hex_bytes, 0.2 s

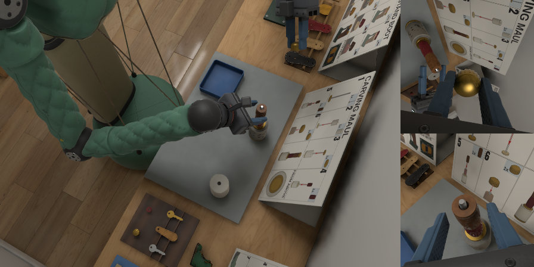R 91 1014 457, 71 63 32, 41 0 -91, 50. L 192 862 582, 6 71 -71, 56 -61 -56, 31. Camera 1213, -7 93 36, 100 8 0

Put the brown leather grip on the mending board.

80280087F8008008008B68018007FF800800800FFC
